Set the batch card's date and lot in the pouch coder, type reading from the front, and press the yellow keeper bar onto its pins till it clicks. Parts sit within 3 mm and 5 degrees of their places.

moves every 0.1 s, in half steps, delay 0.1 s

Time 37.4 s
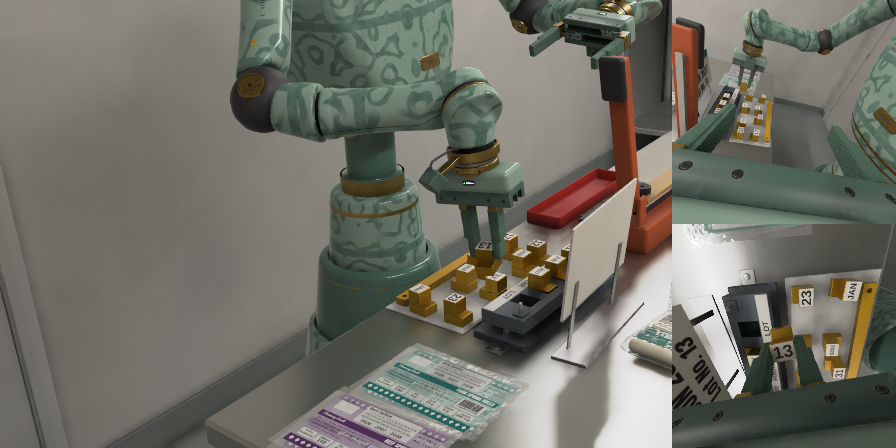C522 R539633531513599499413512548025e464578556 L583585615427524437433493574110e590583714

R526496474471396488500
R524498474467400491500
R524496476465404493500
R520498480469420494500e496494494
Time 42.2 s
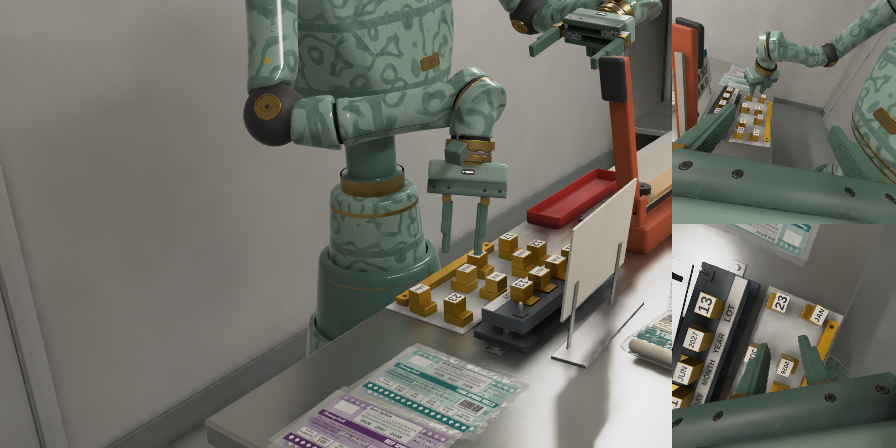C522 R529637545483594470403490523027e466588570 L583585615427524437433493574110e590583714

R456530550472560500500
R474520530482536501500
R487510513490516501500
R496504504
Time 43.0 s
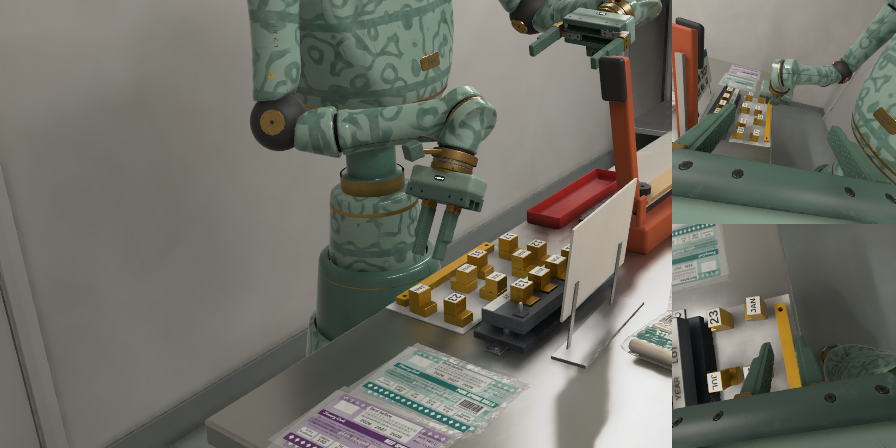C522 R519643556467587462425500567026e466595588 L583585615427524437433493574110e590583714

R500506500500502500500
R502514502
R502522502
R500526500
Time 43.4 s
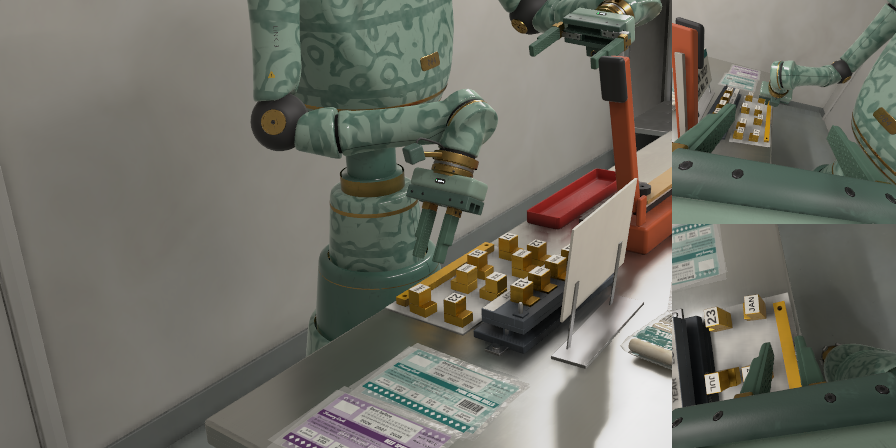C522 R520645556466586463426500567026e467595588 L583585615427524437433493574110e590583714

R498530500
R500530502
R500524502
R500514500
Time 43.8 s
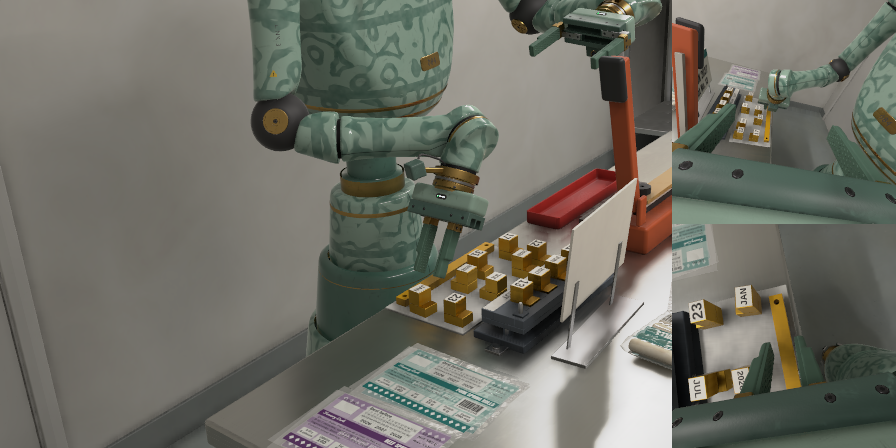C522 R520652556466586463426500567026e467594585 L583585615427524437433493574110e590583714

R500508500
hold
hold
R498500500500500500474
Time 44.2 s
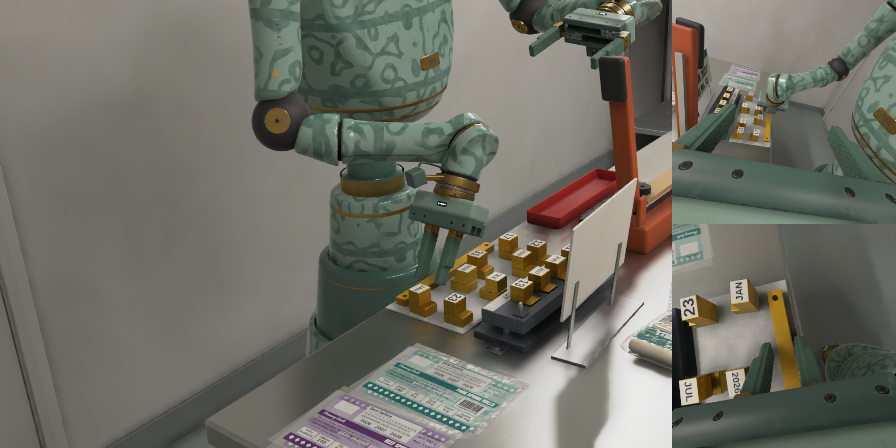C522 R520654556466586463426500567026e467594584 L583585615427524437433493574110e590583714

hold
hold
hold
R500498500
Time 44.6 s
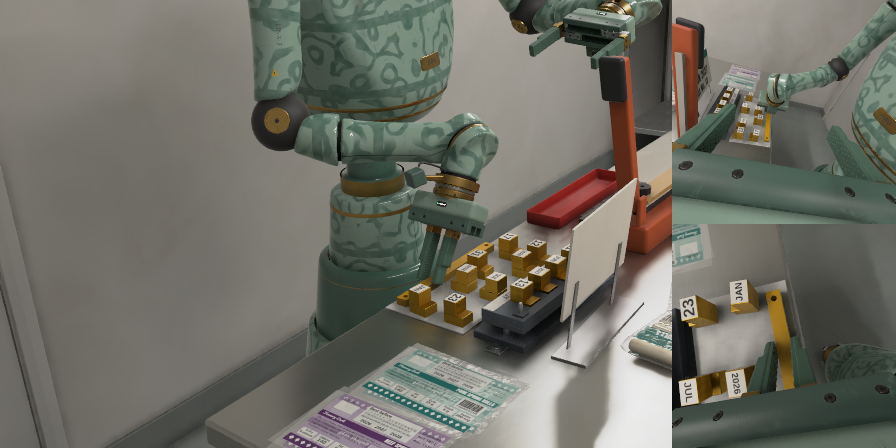C522 R520654556466586463426500567017e467594584 L583585615427524437433493574110e590583714

R500492500
R500480500
R500458502
R502438498
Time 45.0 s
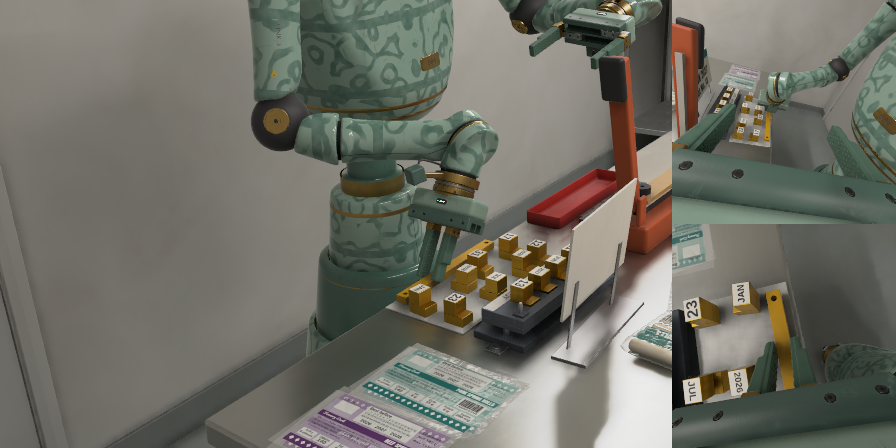C522 R520652556467587463426500567017e467594585 L583585615427524437433493574110e590583714

R513430489
R526434478
R545450460e558498493
R560472447e567488462
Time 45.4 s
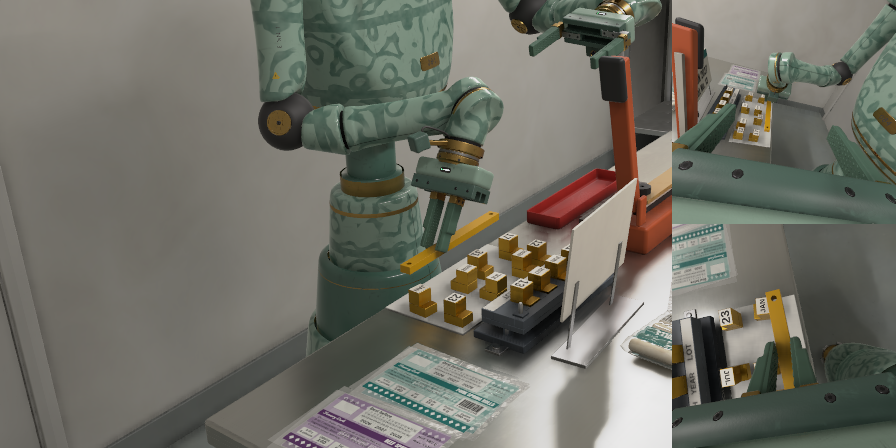C522 R523638554467587463426500567017e471596590 L583585615427524437433493574110e590583714

R569488438500502500500e570478444
R571494434
R573496432
R573498434
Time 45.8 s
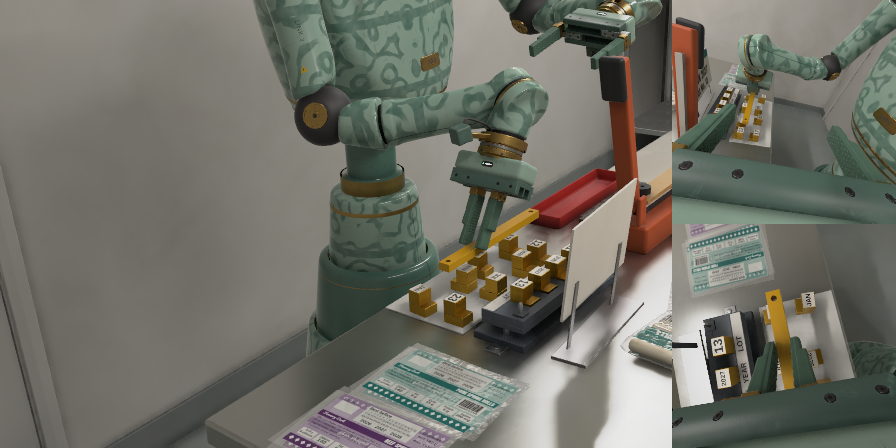C522 R537634541465586463427499568017e486591580 L583585615427524437433493574110e590583714

R569500436
R564500443
R549502456
R530506473
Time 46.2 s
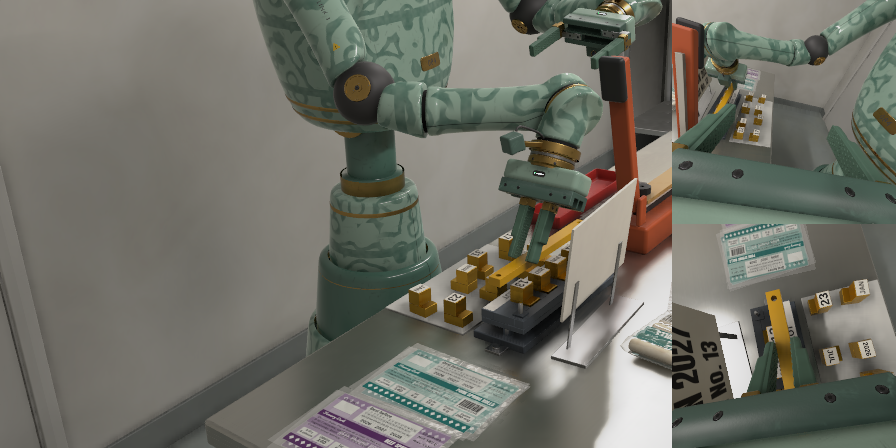C522 R552635527465586463427499568017e502581569 L583585615427524436433493574110e590583714

R515508487
R504506496
R500504500
hold
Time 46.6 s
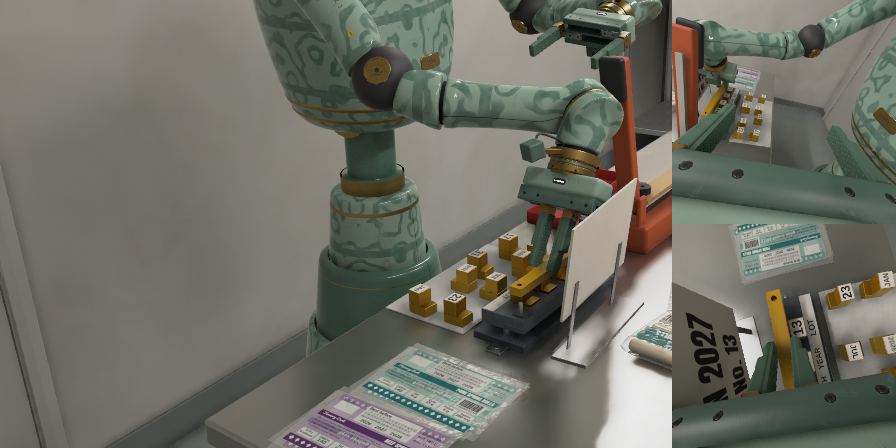C522 R556636523466586463426500568017e507576567 L583585615427524437433493574110e590583714

hold
hold
R500502500
R502506498
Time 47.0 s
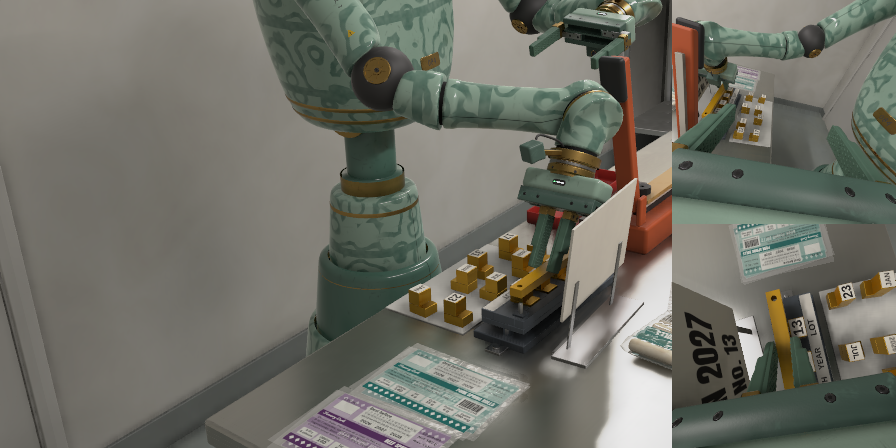C522 R556636523466586463426500568017e507576567 L583585615427524437433493574110e590583714

R502508498
R502508498
R502510500
R500508500
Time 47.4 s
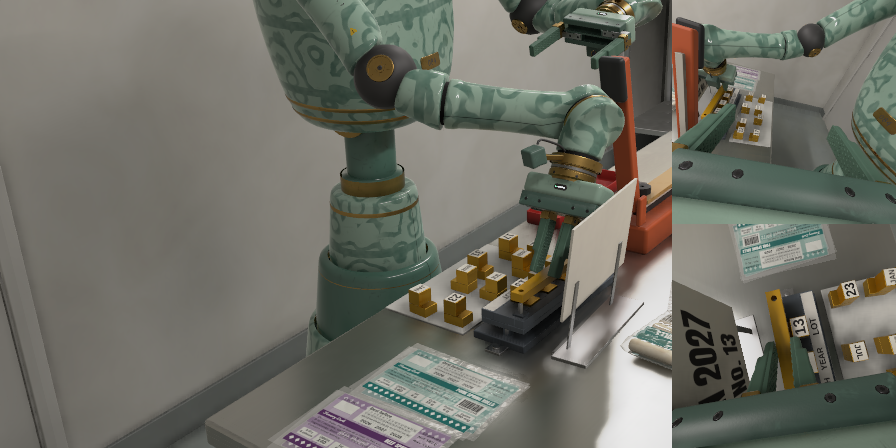C522 R556638523466586463426500568017e508576567 L583585615427524437433493574110e590583714

R500506502
R498506502
R498506500
R500508500
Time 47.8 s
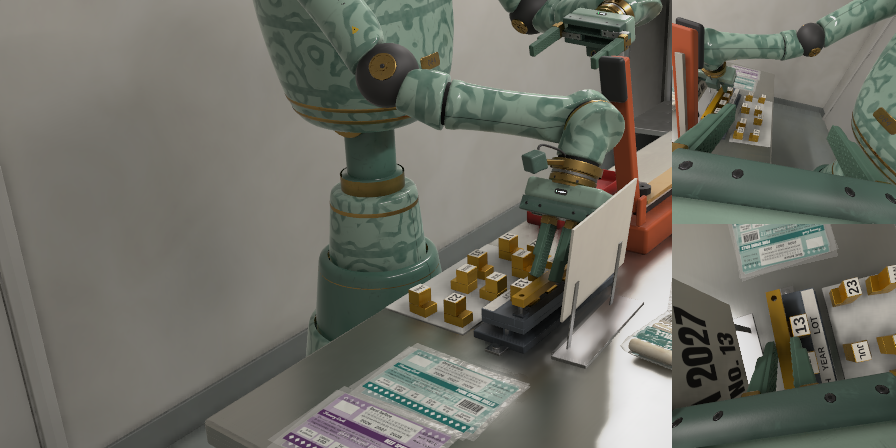C522 R556640523466586463426500568017e509575567 L583585615427524437433493574110e590583714

R502506500
R500504500
hold
hold
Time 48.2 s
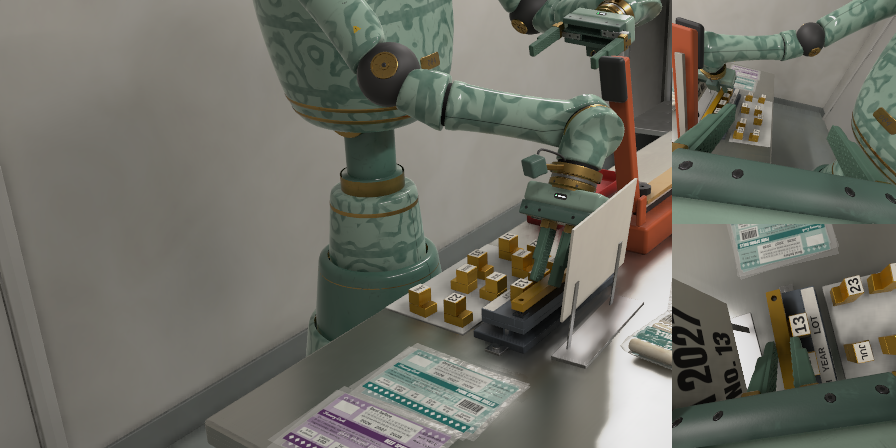C522 R556641523466586463426500568017e509575567 L583585615427524437433493574110e590583714

R500502500500500500510
R500502500500500500507
hold
R498498502
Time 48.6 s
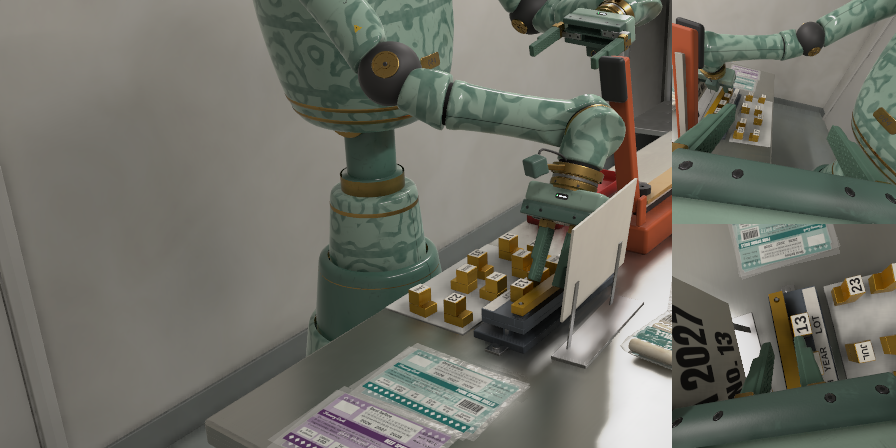C522 R557641523466586463426500568023e510575567 L583585615427524437433493574110e590583714

R498490502
R498482502502498500500
R500478502504490498500
R502480504506480496476
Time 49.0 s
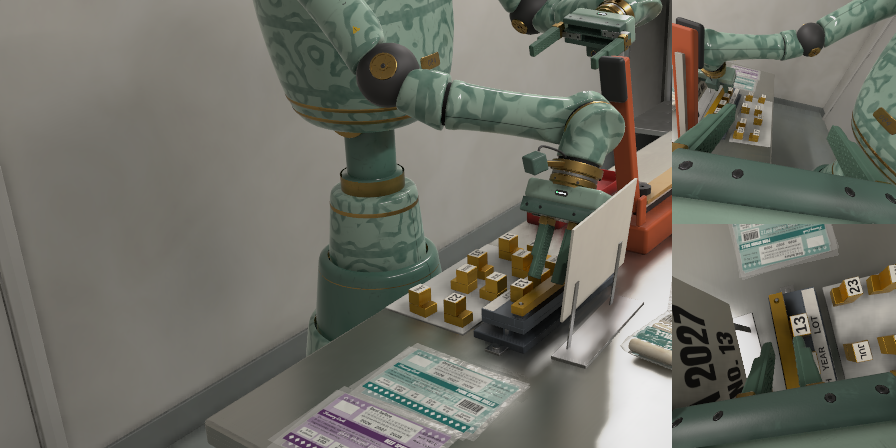C522 R557639523466586463426500567024e509575567 L583585615427524437433493574110e590583714

R506490505507462493500
R511498507509446493500
R513500509509436491500
R515500511505432492500
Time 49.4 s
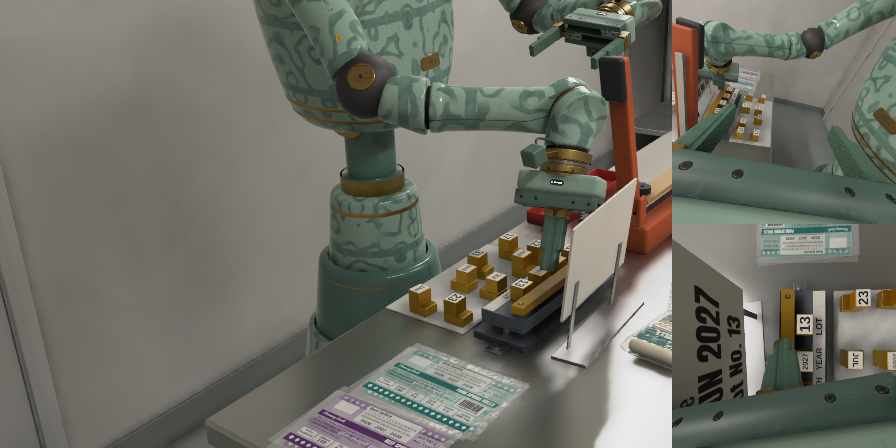C522 R558637524480590461411500545000e499578564 L583585615427524437433493574110e590583714

R515500511501432492500
R515500511495432492500
R513498511491432493500
R513496511487432491500
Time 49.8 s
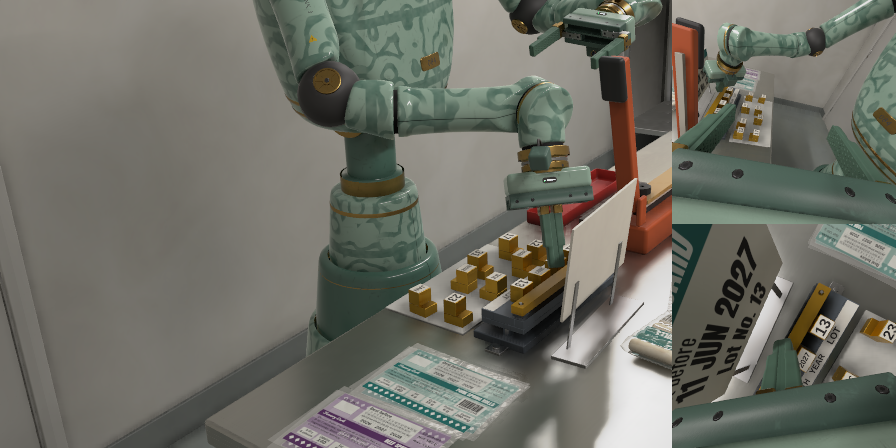C522 R561637527507591458400505495000e486578558 L583585615427524437433493574110e590583714

R515498511483434491500
R515498509477436494500
R513496509475442494500
R511496509477450494500
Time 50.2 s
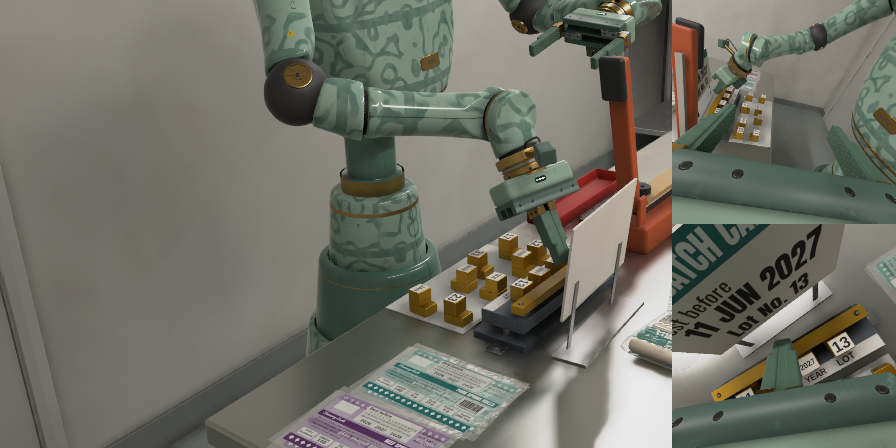C522 R564637529533584457415506447000e476575552 L583585615427524437433493574110e590583714

R507504507484466495500
R504510504490482497500
R502514500
R500512500
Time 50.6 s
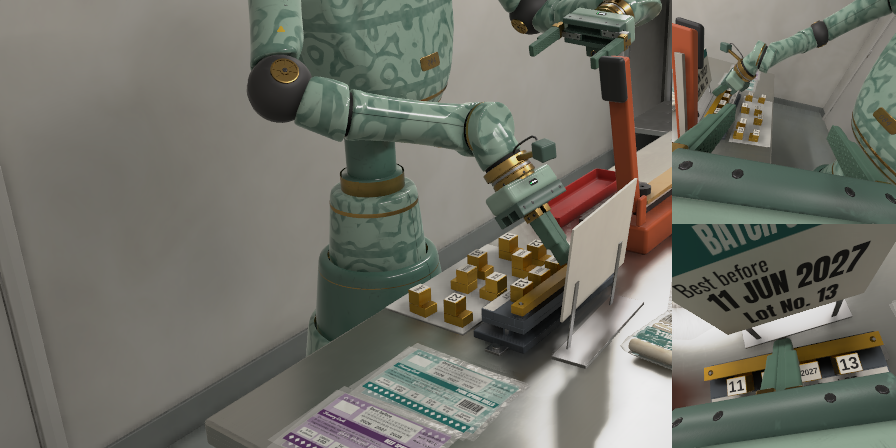C522 R566637531547577457433500426000e471573551 L583585615427524437433493574110e590583714

R498506500
hold
hold
R500500500
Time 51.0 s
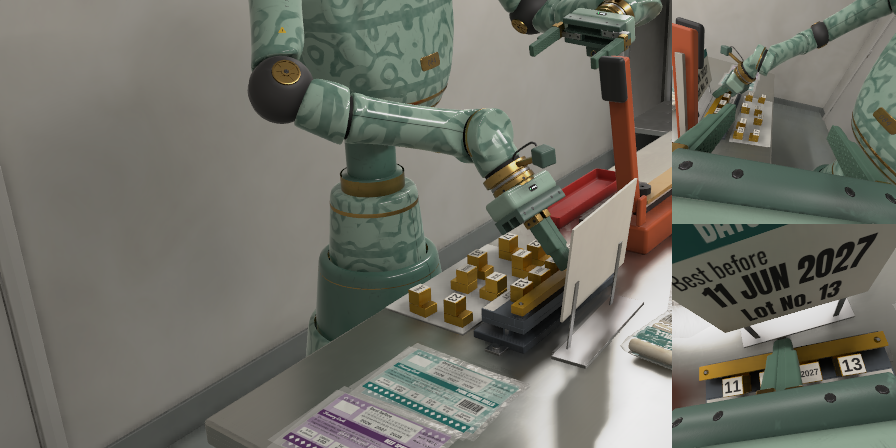C522 R566639531548577457433500426000e471574551 L583585615427524437433493574110e590583714

hold
R498502502
R496504504
R496508504
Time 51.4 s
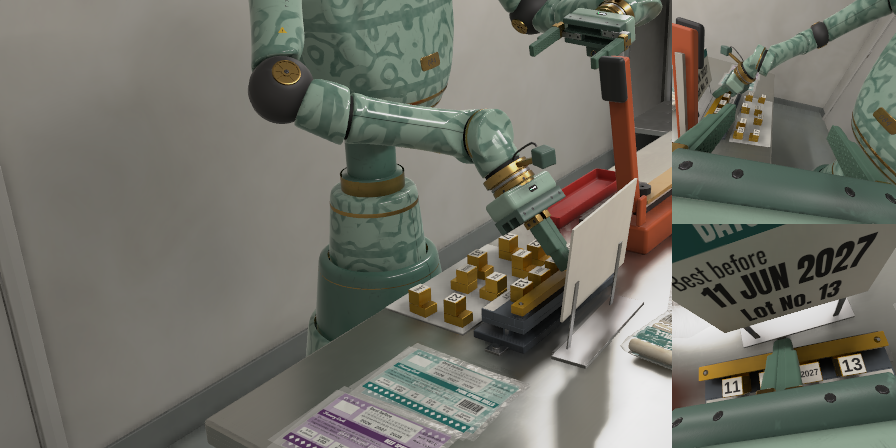C522 R566640531548577457433500426000e471574551 L583585615427524437433493574110e590583714

R500508502
R500508500
R500508500
R500512500
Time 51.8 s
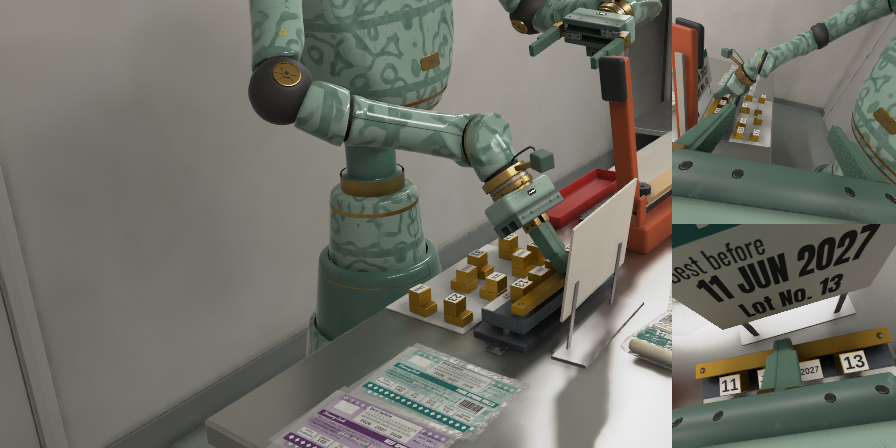C522 R566641531548577457433500426000e471574552 L583585615427524437433493574110e590583714

R500516500
R498518500
R498520500
R500520500
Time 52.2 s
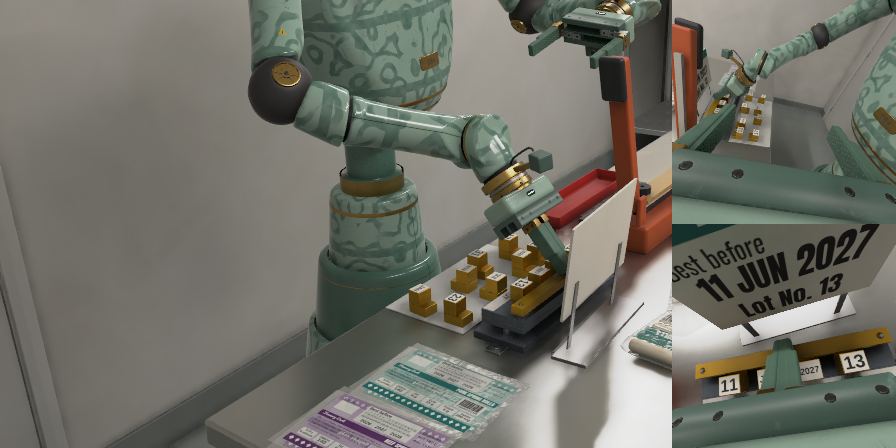C522 R566641531548576456433500426000e471575552 L582585616427524437433493574110e590583714

R500522500
hold
hold
R500514500
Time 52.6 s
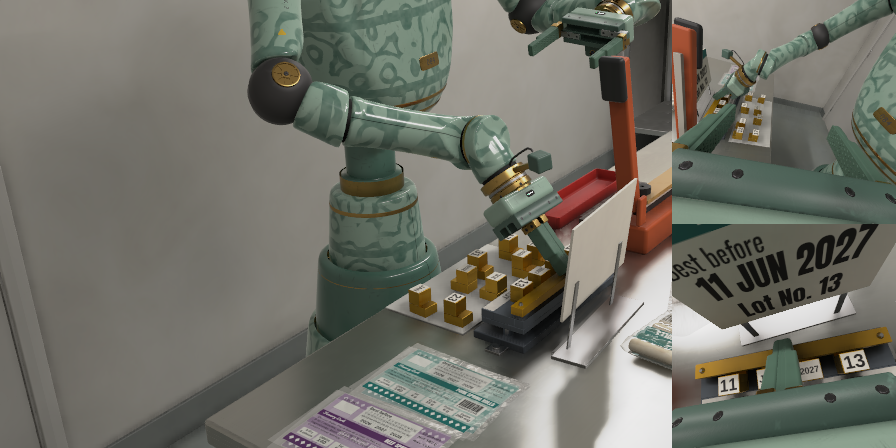C522 R566641531549576456433500426000e471575552 L582585616427524436433493574110e590583714

R498500500
R491472509
R479440518500500500540
R461422533498500498540
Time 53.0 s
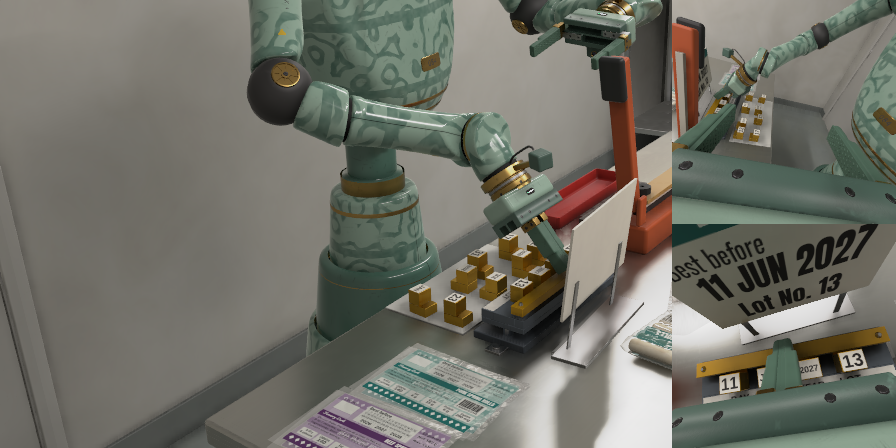C522 R565639532548577457433500426000e470574551 L583585615427524437433493574110e590583714

R446428549498500498540
R440448553498500498540
R442470551498500498540
R455486538498500498531
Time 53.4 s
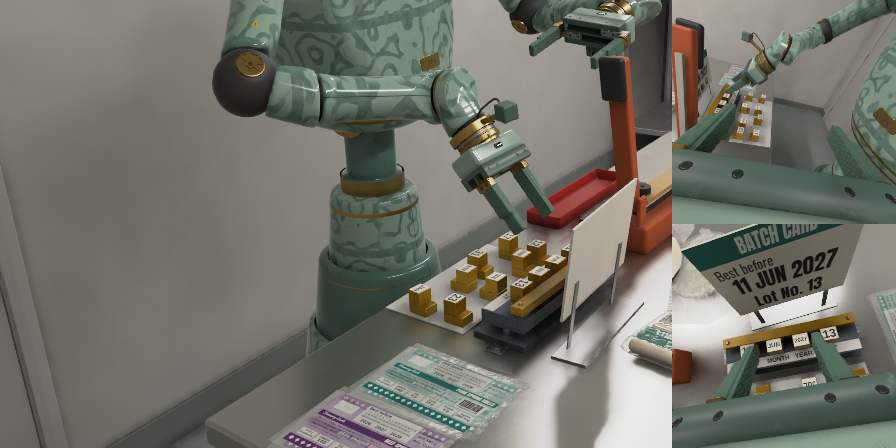C522 R555625541549575456433500426078e458569549 L583585615427524437433493574110e590583714

R472496524
R487500511
hold
R500500502
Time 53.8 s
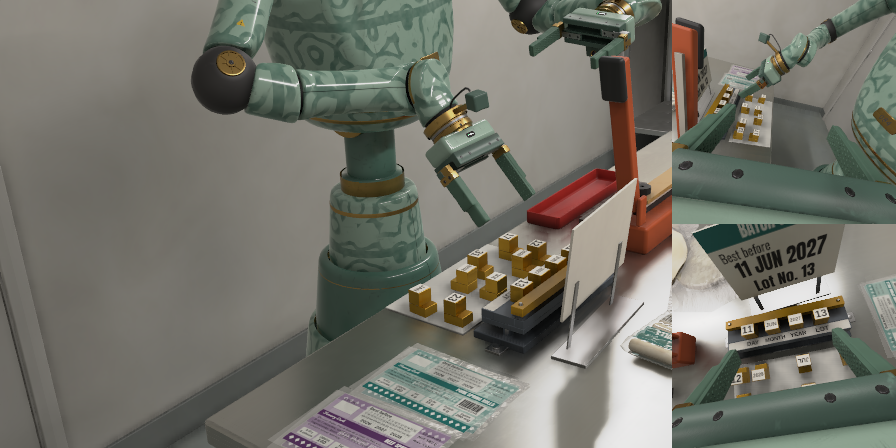C522 R548623547550574455433500426109e453568550 L583585615427524437433493574110e590583714

hold
hold
R500500500
hold
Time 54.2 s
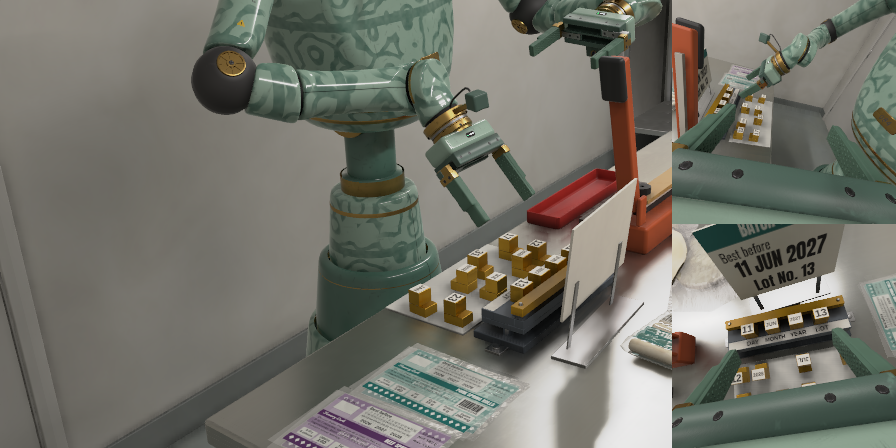C522 R548623547549574455433500426109e453569550 L583585615427524437433493574110e590583714

hold
hold
hold
hold
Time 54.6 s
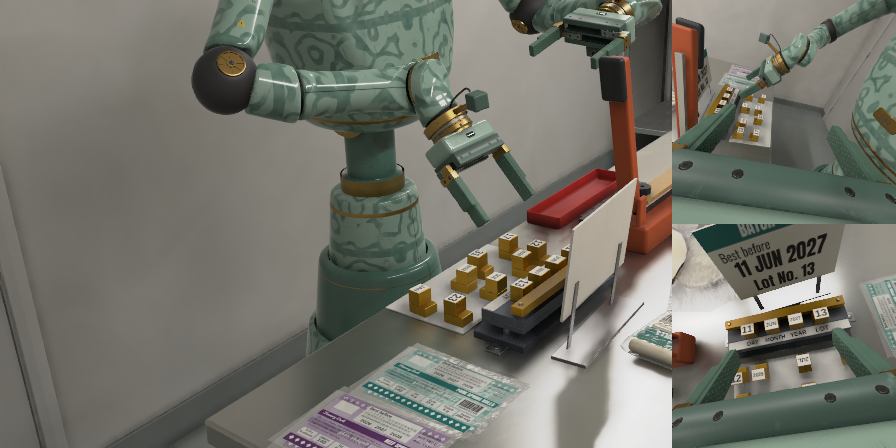C522 R548623547550574455433500426109e453569550 L583585615427524437433493574110e590583714

hold
hold
hold
hold
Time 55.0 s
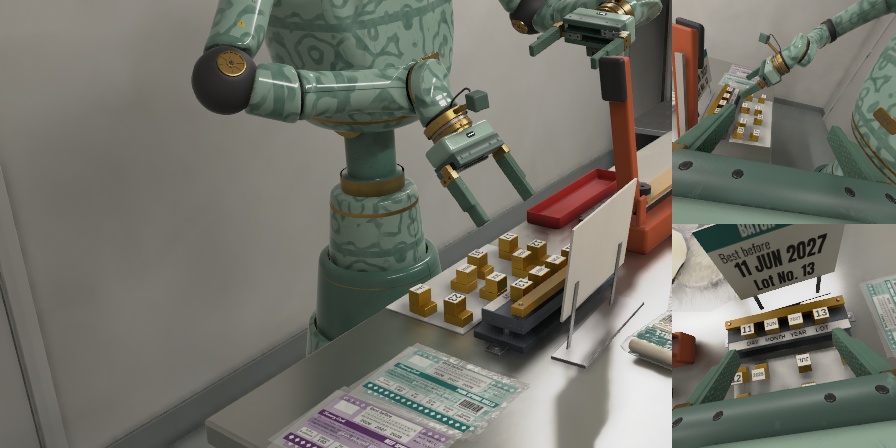C522 R548623547550574455433500426109e453569550 L583585615427524437433493574110e590583714

hold
hold
hold
hold
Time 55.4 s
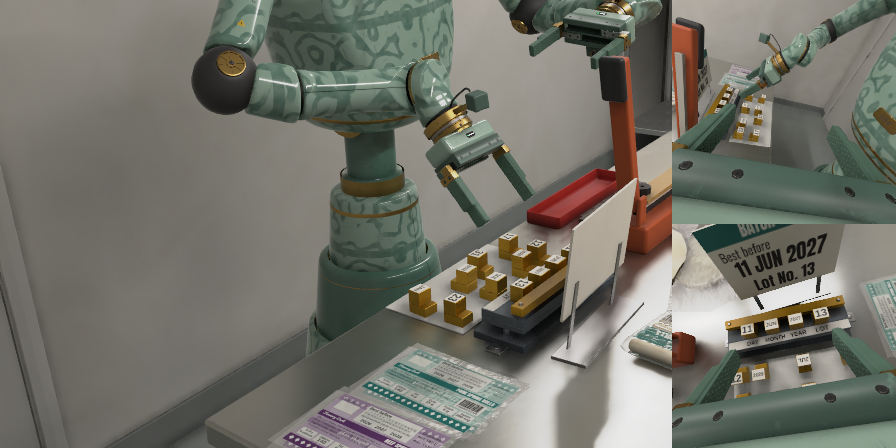C522 R548623547550574455433500426109e453569550 L583585615427524437433493574110e590583714

done
